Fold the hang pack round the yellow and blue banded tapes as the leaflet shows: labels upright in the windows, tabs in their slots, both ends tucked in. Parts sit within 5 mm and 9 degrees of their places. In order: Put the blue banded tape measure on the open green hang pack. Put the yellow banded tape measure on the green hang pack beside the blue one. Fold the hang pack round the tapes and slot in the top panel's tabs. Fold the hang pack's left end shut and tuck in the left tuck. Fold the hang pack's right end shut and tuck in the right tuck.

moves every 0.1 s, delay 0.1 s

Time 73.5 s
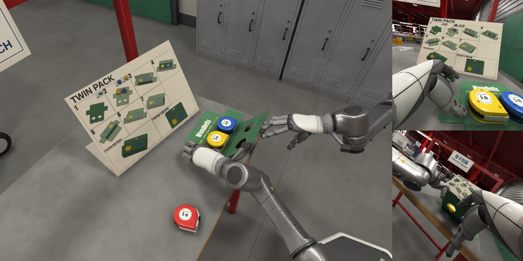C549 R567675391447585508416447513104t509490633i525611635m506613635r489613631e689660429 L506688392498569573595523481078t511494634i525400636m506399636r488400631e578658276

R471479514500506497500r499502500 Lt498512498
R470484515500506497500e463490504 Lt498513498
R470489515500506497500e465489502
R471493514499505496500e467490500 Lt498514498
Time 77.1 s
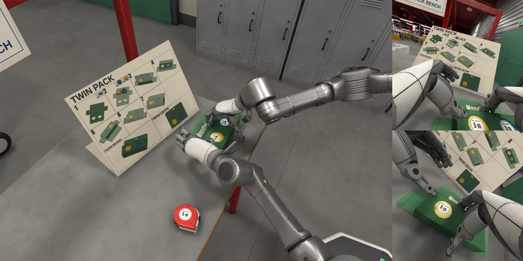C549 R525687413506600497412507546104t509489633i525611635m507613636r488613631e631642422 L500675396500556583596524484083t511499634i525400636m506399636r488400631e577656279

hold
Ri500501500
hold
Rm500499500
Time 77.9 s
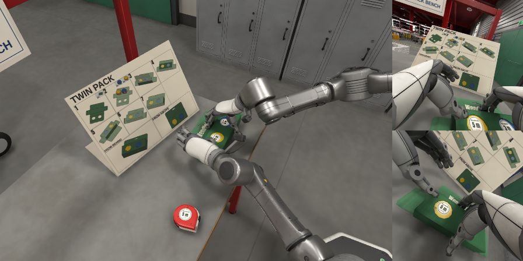C549 R525688413507600497412508546104t509492633i525613635m507613635r489610631e631642422 L501675397500556583596524484082t511499634i525400636m506399636r488400631e577657280

R499501500 L501502499
R498501500 L501501499
R499500500t498497500i500493502m499496501r500499500
Rt498497501
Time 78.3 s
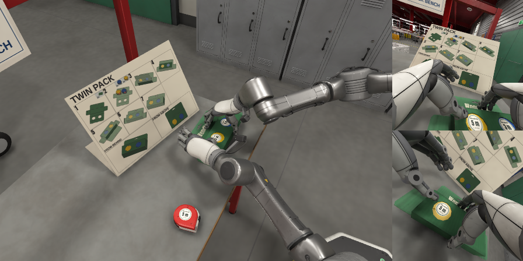C549 R524688413508600496412508546095t511502634i525613635m507613635r488611631e630641421 L502677398500556583596524484082t511499634i525400636m506399636r488400631e578657281

Rt499504500i500488501m500491500
R501499499t500506500r500499500
R501498499t500506500m500495500r500498500
R501497499t500507501
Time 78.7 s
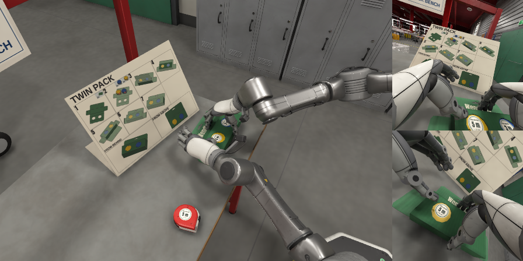C549 R524688413508600496412509546091t510500634i525606635m507607635r489610631e630641421 L502677398500556583596524484082t511499634i525400636m506399636r488400631e578657281

Rt500509501i500494501m500497500r500498500
R501497499t500510501i500494501r500498500
R502497499t500511500i500493501m500496500r500498500
Rt500511500i500492501r500497500
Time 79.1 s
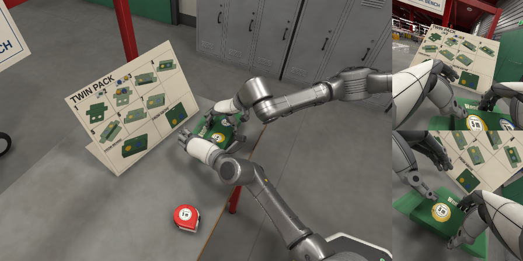C549 R524688413508600496412508546088t510501635i525605635m507606635r489607631e630641421 L502677398500556583596524484082t511499634i525400636m506399636r488400631e578657281

Rt499512500i499491501m500495500
Rt499513500i499489501m500494500r500497501
Rt500515500i499488501m500493500r500497501
Rt500517500i499488501
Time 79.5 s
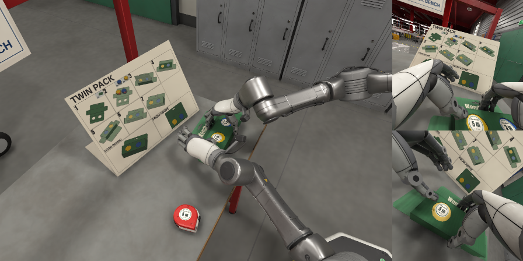C549 R524688413508600496412508546085t511503634i525604635m507604635r489604632e630641421 L502677398500556583596524484082t511499634i525400636m506399636r488400631e578657281

Rt500518500i499487501m500493500
Rt500519500
Rt500521499i499486501m500493500r500499500
R501498499t499521499i500486501m500493500r500499500
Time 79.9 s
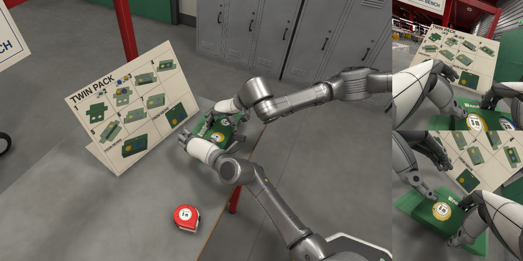C549 R524688413507600496412508546079t511506635i525601635m507601635r489602632e630641421 L502677398500556583596524484082t511499634i525400636m506399636r488400631e578657281

Rt499521498i500485500m500492500
Rt499521498i499483500m500491500r500498500
Rt499523497
Rt499525497i499482500m499491500r500498500
Rt499519498i499487500m500493500
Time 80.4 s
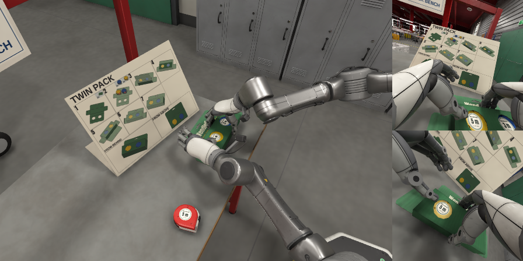C549 R524688413508600496412509546073t512510635i525598636m507599635r489600632e630641421 L502677398500556583596524484082t511499634i525400636m506399636r488400631e578657281

Rt500506500i500495500m500498500r500499500 L498498500501500500500
Rt500499500i500501500m500501500r500501500 L496497500501501500500
R500499499 L498498500
Rt500501500 L500500499
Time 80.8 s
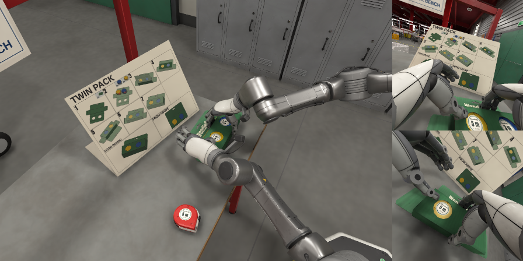C549 R524688413508600496412509546075t512508635i525599635m507599635r489600632e630641421 L501676398500555583596524483082t511499634i525400636m506399636r488400631e578656281

R500499500t500500499r500500499 L501501499
R500499500500501500500t500509500i499493501m500496500r500497499 L501501499
R499500499t501520499i499487501m500493500r500494500 L501501500
Rt501526499i499485501m500492500r500495500 L501502500
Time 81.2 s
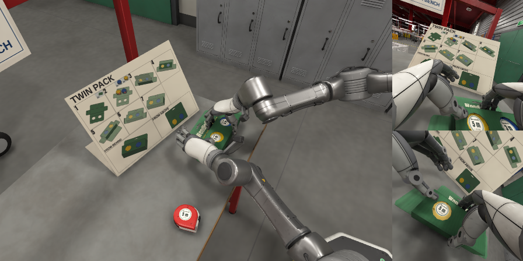C549 R524688413508600496412508547079t511505634i525600635m507601635r489600631e630641421 L500677398501555583596524483082t511499634i525400636m506399636r488400631e578656282

Rt501523499i499489500m500495500r500497500 L501503499
R500500500t501516499i500492500r500498500 L501503499
Rt500511500i500494500r500498500 L501503499
Rt500507500i500496500m500498500
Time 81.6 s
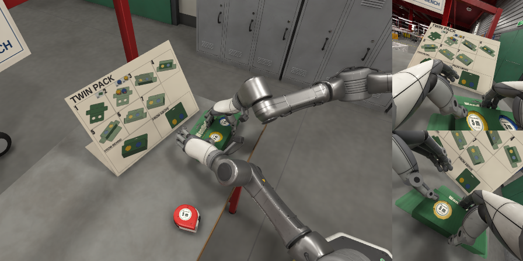C549 R523688413508600496412509547073t512508634i525597636m507598635r489598631e630641421 L501678398501555584596524483080t511496634i525400636m506399636r488400631e578656282

R500499500500500500500t500505500i500498500m500499500r500499500 Lt500503500
Rt500504500i500499500 Lt499504499
R501499500499500501500t500503500m499500500 L500501498
R504499504495501504500t500501500i500499500m499500500 L496493492t499505499
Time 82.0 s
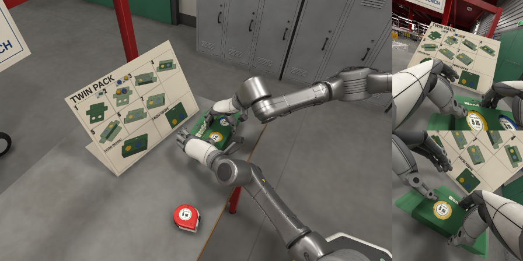C549 R523688413508600496412509547075t511507634i525598636m507598636r489598631e629640421 L501678398501555584596523483080t511496634i525400636m506399636r488400631e578656282

R507499509490501507500t500501500i500500501m501500500r500501500 L494485483e484492480
R509500512488501509500t500500501i500501500m501501500 L500483474499503499500t500501500e475485462
R510500513487501510500t500499500i500501500r500502500 L509488466497507496500t500499501e471479449
R509499512486501511500m500502500 L520497462495511494500e470473443
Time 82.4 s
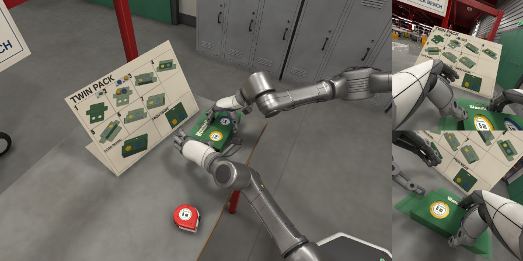C549 R525688416500599484412507547076t511506634i525598636m507599636r489598631e636643424 L499674392502556583596523482084t510500633i525400636m506399636r488400631e572654273

R509500513486501510500t500497500i500503500m500503500r500503500 L529506461493513492500t500498500e471467443
R509501513486500510500t499494500i500505500m500505500r500505500 L531511460493514491500
R509500513486501510500t499494500m499503500 L530512462493514491500
R509500512486501510500 L525509469494511492500
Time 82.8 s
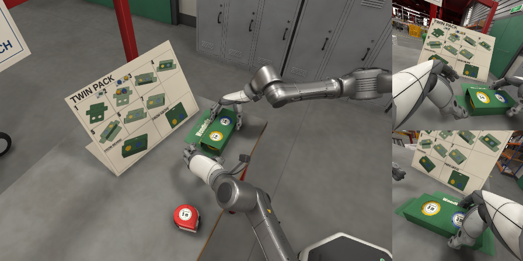C549 R528688421485592464411503546083t511503634i525602636m507602636r489602631e647648429 L510676375521561576593511465082t511498634i525400636m506399636r488400631e562642248

R508500511488501509500i499500500 L519507476495509494500
R505500507493501505500 L512503486
R502500502497500502500 L504500495498502498500
L502500499499501499500
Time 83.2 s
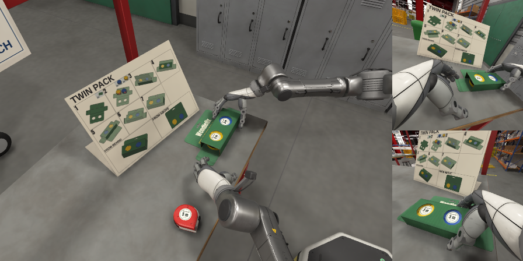C549 R530688425474582450412500547089t510499634i525604636m506604636r489604631e655650430 L518679365535564569589501454082t511498634i525400636m506399636r488400631e556631237

hold
hold
hold
Rt500501500i500498500m500497500r500496500 Lt499504500i500496500m500497500r500496500
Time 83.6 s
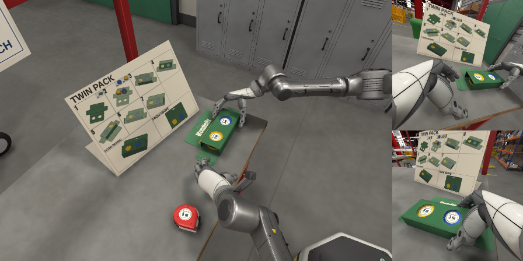C549 R530688425473582449412500547089t510499634i524604636m506604636r489604631e655650431 L519679365536564568588500453082t511498634i525400636m506399636r488400631e556630237

R501500499t501505500i500495500m500493500r500493500 L501500499t499507500i500493500m500493500r500493500
Rt501508500i500492500m500490500r500490500 Lt498510500i500491500m500490500r500490500
Rt502509500i500490500m500490500r500495500 Lt499508499i500492499m500491499r500491500
Rt499500500i500501500m500500499 Lt499505499
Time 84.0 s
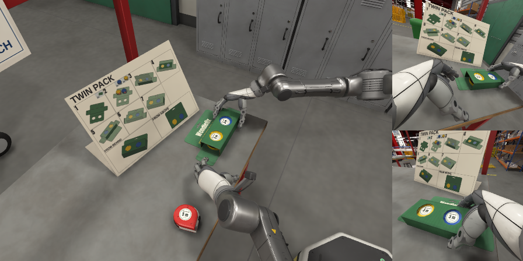C549 R530688425473582449412500547079t511504634i524599636m506598636r489598631e655650430 L519679364536564568588500453096t509505634i525392636m506393636r488393632e556630237

Rt500511500i500497500m500499499
Rt501525499i500490500m500496499
R502499499t501533497i499483500m500491500r500499500 L503500499
R506498497500498500500t501531497r500494500 L511501497501498500500
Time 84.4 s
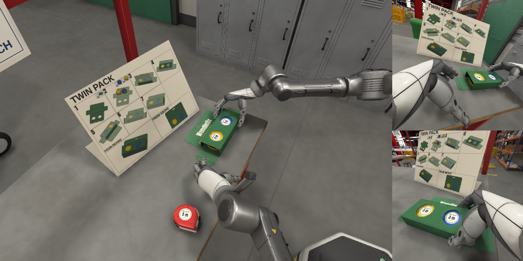C549 R530688425473582449412500547073t511507634i525597636m506597635r489596631e655650430 L519679364536564568588500453104t509510633i525388635m506387635r488387632e556630237

R511498494500495500500t502533495i499479499m500486499r500493500 L522502493501496499500
R516498491500493500500t501532495i499478499 L534505488502493499500
R518499489500493500500t501533495 L542507485503491500500e541546482
R519499489500492500500t501534495i499480499r500494500 L546508484503490499500e547546483
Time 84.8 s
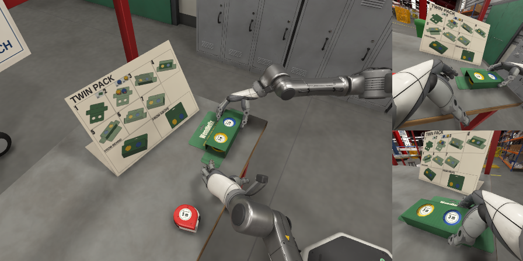C549 R534688423477582448409500542072t512508634i525596636m506596635r489595631e658650432 L527681362532563571591500458104t509510633i525388635m506387635r488387631e564640232

R519499490500491500500t501534495 L547509484503490499500e551545486
R518500490500492500500t501534495 L545511485503490499500
R517500490500492500500t501534495 L541513487503491499500
R516500490500492500500t501534495 L527518492502495499500
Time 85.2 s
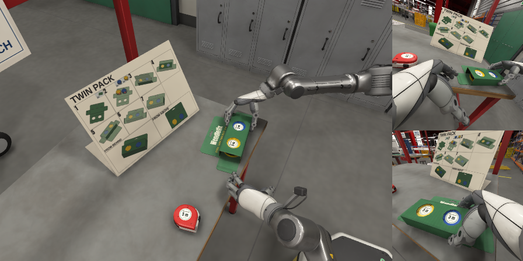C549 R542688418483582446405500531072t511508634i525596636m506595635r489595631e664649435 L546684355521560577596500473104t509510633i525388635m506387635r488387631e586660224

R514500493500494500500t501534495 L512521497
R507501496t501534495 L503514499
R502500498t501534495
Rt501534495 L501500499
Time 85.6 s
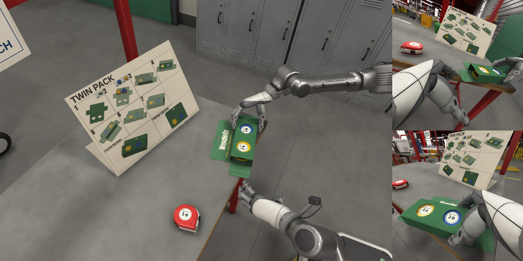C549 R547688415487582445403500523072t512508634i525596636m506595635r489595631e667648437 L552691353518559579597500477104t509510633i525388635m506387635r488387631e598667224

Rt501534495
Rt501534495 L501500500
Rt501534495 L501502506
Rt501534495 L501504511501501500500
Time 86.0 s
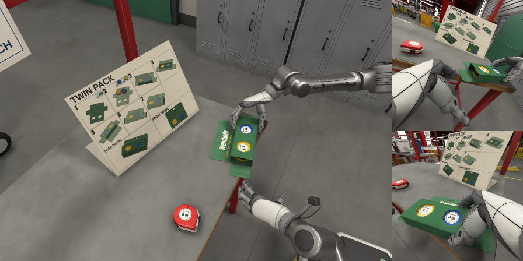C549 R547688415487582445403500523072t512508634i525596636m506595635r489595631e667648437 L552692353518559579597500477104t509510633i525388635m506387635r488387631e598667224

Rt501534495 L501504514
Rt501534495 L501503514501501500500
Rt501534495 L502502514
Rt501534495 L504500514499500500500e494501514
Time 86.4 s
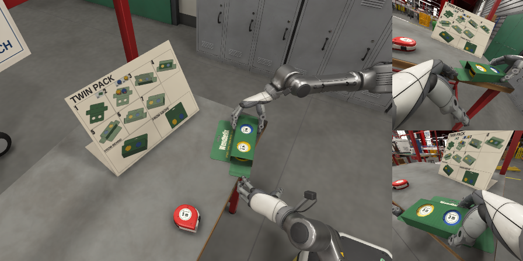C549 R547688415487582445403500523072t512508634i525596636m506595635r489595631e667648437 L553694359520557579597500476104t509510633i525388635m506387635r488387631e598669229

Rt501534495 L503498510494500501500
Rt501534495 L502496507489501502500
Rt501534495 L502495505485501503500
Rt500534495 L502495504483502503500
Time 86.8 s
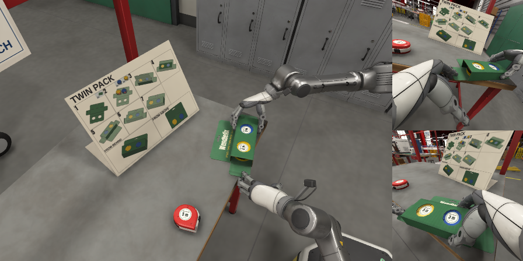C549 R547688415487582445403500523072t512508634i525596636m506595635r489595631e667648437 L554694363519566573597499476104t509510633i525388635m505387635r488387631e593668234

Rt500534495 L502495504482502503500m502500501
Rt500534495 L502495505481502503500m503500501e467481523
Rt500534495 L502495505481502503500e469480526
Rt500534495 L502495505481503503500m504500500
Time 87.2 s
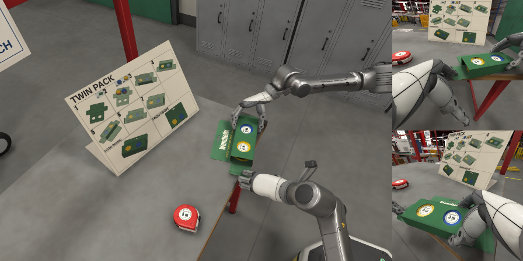C549 R547688415487582445403500523072t511507634i525596636m506595635r489595631e667648437 L554693364515584552597498476104t509510633i526387635m504387636r488387631e581662242

R501500498t500534495m500488499 L502495506481503503500i499501500
Rt500534495 L502495506481502503500m505500500
R501500498499499500500t500534495r501494500 L502496507480502503500i499502500
Rt500534495 L503496507480502503500i499503501
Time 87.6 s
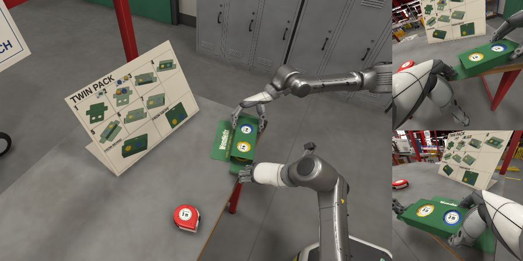C549 R547688415487582445403500523072t512508634i524596636m506595635r489595631e668648437 L554692365511596527597496476104t509510633i525388634m506388635r488387631e572655254

Rt500534495 L503495507481502502500i500501501m504499500e486483537
Rt500534495 L503496506481502502500i500499500e488482537
Rt500534495 L502496507482502501500i501498500
Rt500534495 L502495508484501500500
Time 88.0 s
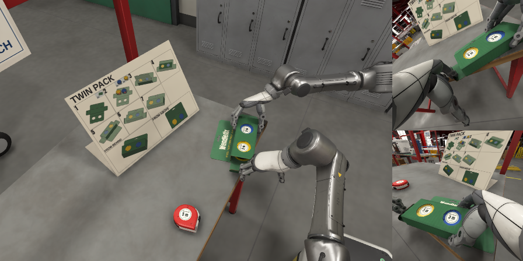C549 R547688415487582444403500523072t512508634i524596636m506595635r489595631e668648438 L554691366507600500597493477104t509510633i524389635m508387636r488387631e567649270

Rt500534495r500494500 L502496506490501500500m501499499
Rt500534495
Rt500534495 Li500499500
Rt500534495 Lm502499500
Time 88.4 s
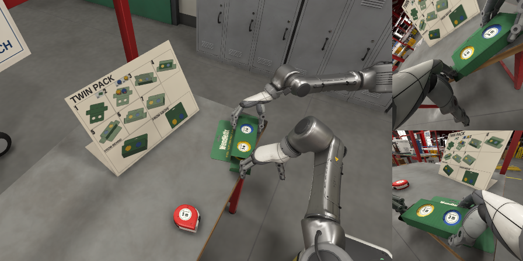C549 R548688416487582444403500523072t512508634i524596636m506595635r489595631e668648438 L555690368507599487597490478104t509510633i525388635m507387635r488387631e566645280

Rt500534495 L501498500502501500500
Rt500534495 L502497496508501502500
Rt500534495 L502497492514501504500
Rt500534495 L501496489518501505500
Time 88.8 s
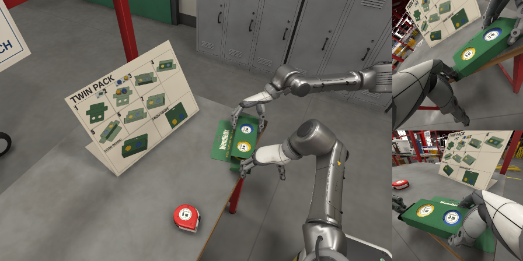C549 R548688416487582444403500522072t512508634i525596636m506595635r489595631e668648438 L555689367505600495597494477104t509510633i525388635m507387635r488387631e566646277

Rt499534495 L501496489519501505500i500499500
Rt499534495 L499499485518500505500
Rt499534495 L498503481518498505500e510512456
Rt499534495 L498510481519497505500m499500500
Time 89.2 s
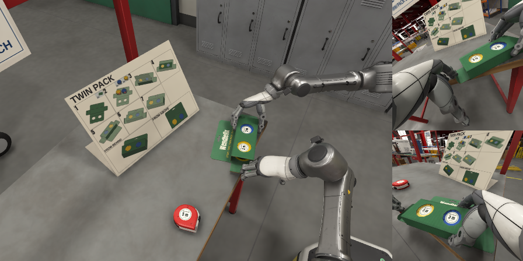C549 R548688415487582444403500522072t511507634i525596636m507595635r489595631e668648438 L554688363497598521597508477104t509510633i525388635m508387635r488387631e569652261

Rt499534495 L499515484519497504500m498501500
Rt499534495 L500519491518497504500
Rt499534495 L501520499518497505500
Rt499534495 L503517504518496504500e527520490
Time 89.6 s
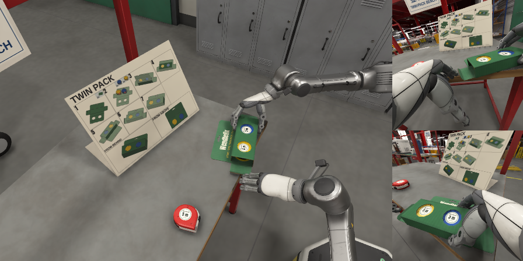C549 R548688415487582444403500522072t511507634i525596636m507595635r489595631e668648438 L553694360490588546597519485104t509510633i525387635m507387635r488387631e577659245

Rt499534495 L504512508518495504500e526519497
Rt499534495 L504506509518494504500e526518501
Rt499534495 L504501508519494503500e525516502
Rt499534495 L503496507518495502500
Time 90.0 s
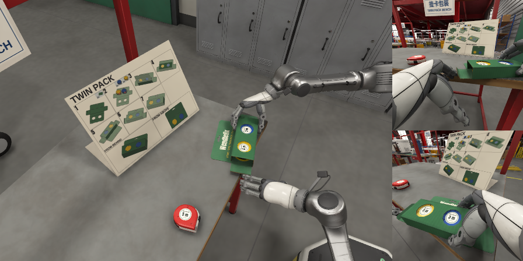C549 R548688415487582444402500522072t511507634i525596636m507595635r489595631e668648438 L554698364481572566596527499104t509510633i524387635m507388635r488387631e589667243

Rt499534495 L502492508517495501500
Rt499534495 L502489508517497499500
Rt499534495 L503489508517499498500i501501500
R500500498t499534495 L503488509517500497500
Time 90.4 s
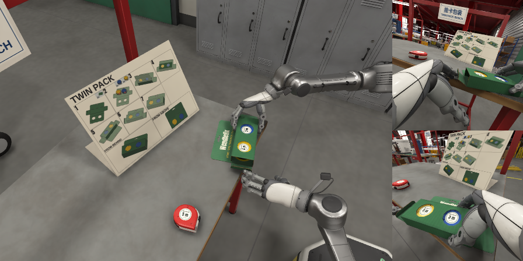C549 R548688415487582444402500522072t511507634i525596636m507595635r489595631e667648438 L555694368477554581596525511104t509510633i524387635m507388635r488387631e597672244

Rt499534495 L503489508515500496500
Rt499534495 L503490508511501497500e513506507
Rt499534495 L502493507507500499500i501501501e514507508
Rt499535495 L502496503e511506506
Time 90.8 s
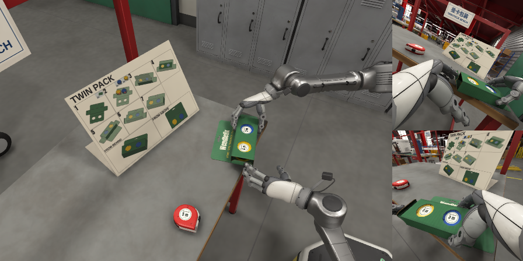C549 R548688415488582444402500522072t511507634i525595636m507595635r489595631e667648438 L556689373479538590597517515104t509510633i525387634m507388635r488387631e603675246

Rt499534495 L501498501500500500500e509504504
Rt499534495 L500500500495500501500i501502500e509503504
Rt499534495 L501502500490500503500
Rt499535495 L501503500486500504500i500501500
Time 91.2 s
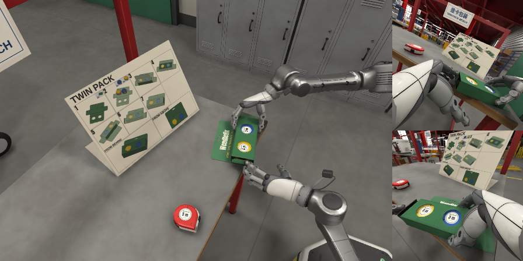C549 R548688415487582444402500522072t511507634i525595636m507595635r489595631e667648438 L556689374478542588597519515104t509510633i526388635m507388635r488387631e608677248

Rt499534495 L500503500485500504500i499503501
Rt499534495 L501503501486500503500i498505501
Rt499534495 L501503502488500502500i498507502
Rt499534495 L501502501493501501500i498508502
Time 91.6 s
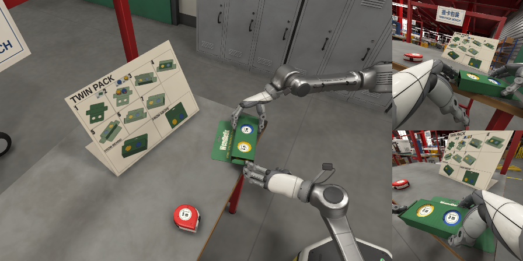C549 R548688415487582444402500522072t511507634i525595636m507595635r489595631e667648438 L556691374475557578596528510104t509510633i526387634m507388635r488387631e605676251

Rt499534495 Li498509503
Rt499535495 Li498511503
Rt499535495 Li498511502
Rt499535495 Li498509502
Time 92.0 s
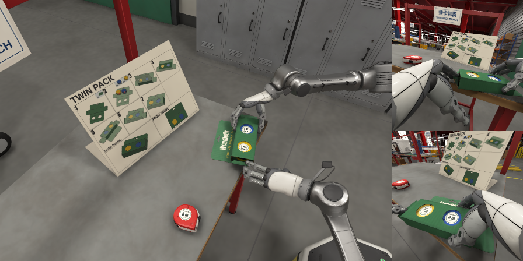C549 R548688415488582444402500522072t511507634i525595636m507595635r489595631e667648438 L556691374475560576595529508104t509510633i525393636m506387635r488387631e604676252

Rt499535495
Rt499534495
Rt499534495
Rt499535495 Li499502500
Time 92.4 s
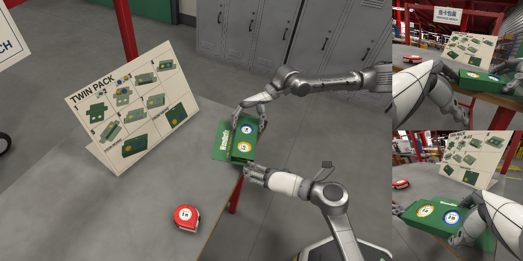C549 R548688415488582444402500522072t511507634i525595636m507595635r489595631e667648438 L556691374475560576595529508102t509510633i524398637m506387635r488387631e604676252

Rt499535495 Li499501500m501500501
Rt499535495 L501500500501500499500i499500500
Rt499534495 L501499501507500498500i499500500
Rt499534495 L501499501513500497500m502501500e505502497
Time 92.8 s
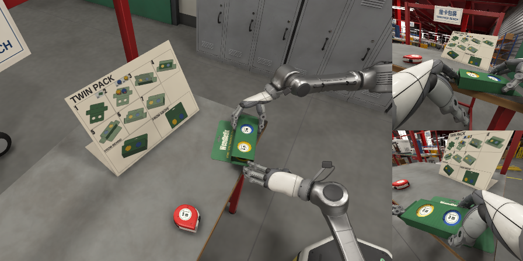C549 R548688415488582444402500522072t511507634i525595636m507595635r489595631e667648438 L556691374476559577596528509103t509510633i524397637m506386636r488387631e605676252

Rt499535495 L501499501516500496500i499500500
Rt499534495 L500498502516500496500i499500500m502502500
Rt499535495 L501498503513501497500i499499499
Rt499535495 L501498502509501498500i499498499
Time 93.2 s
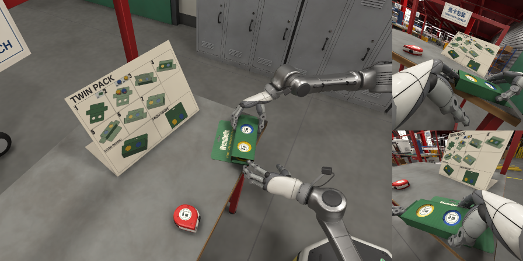C549 R548688415487582444402500522072t511507634i525595636m507595635r489595631e667648438 L557690376478542588597520515103t509510633i524397637m506386635r488387631e609678251

Rt499534495 L501498501505501499500m502503501
Rt499535495 L501497501m503504501
Rt499535495 L500495501
Rt498535495 L500494501i499499500m503505501
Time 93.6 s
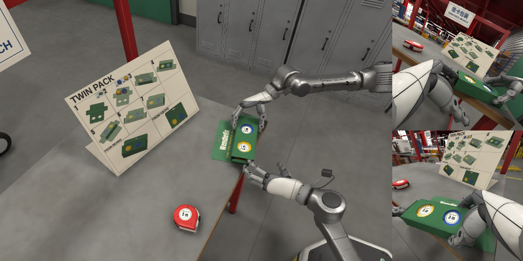C549 R548688415487582444403500522072t511507634i525595636m507595635r489595631e667648438 L557689376479537590597517516103t509510633i524396637m505385635r488387631e610678251

Rt498535495 L501493501i499500500m504505501
Rt498535495 L501493502i499501501m504506501
Rt498535495 L502494503498501501500
Rt498535495 L502495504496501502500i500499500m505506501
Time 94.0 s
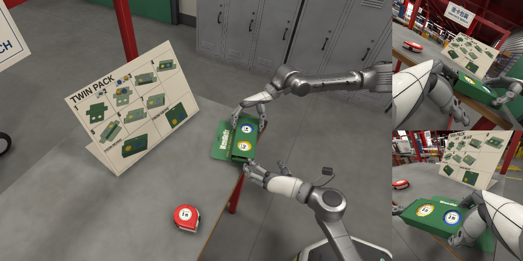C549 R548688416487582444403500522072t511507634i525595636m507595635r489595631e667648438 L557688376479538590597517516103t509510633i524397637m505386635r488387631e610678251

Rt498535495 L502496507496501502500i500499499e491498507
Rt498535495 L503497508496502502500i501497499m505506501
Rt498535495 Li501495498
Rt498535495 Li502494498m505507500
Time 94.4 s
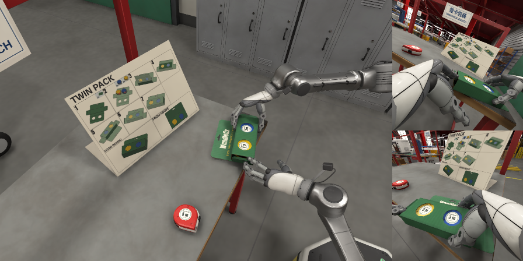C549 R548688416487582444403500522072t511507634i524595636m506595635r489595631e667648438 L557687377477543588597519516103t509510633i523396637m505386635r488387631e609678253

Rt498535495 Li502493497m506507500
Rt498535495 Li502492497
Rt498535495i500481499 Li502491497m506508501
Rt498535495 Li502491497m505509501
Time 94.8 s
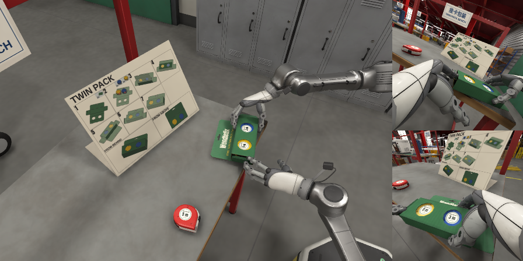C549 R548688416487582444403500522072t511507634i524595636m506595635r489595631e667647438 L557687378477543588597519516104t509510633i524392636m506386635r488387631e609678253

Rt498535495
Rt498535495m500489499 Li500497499
Rt498535495 Li499499500m501503501
Rt498535495 Lm501502501
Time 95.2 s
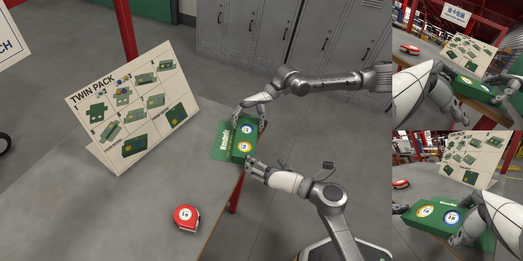C549 R548688416488582444402500522072t511507634i525595636m507595635r489595631e667648438 L557687378478543588597519515104t509510633i525388635m510391635r488387631e608678253

Rt498530496i499484499m500490499r500495500 Lt501496501i499500500m499504501r500501500
Rt499513500i500493500m500496500r500498500 L499498493496504499500t501493501i500504501m497505500r500504500
Rt500499500i500501500m500501500r500501500 L497497483491508497500t501493501i500506501r500505500
L493497479487510496500t501495500r500504500
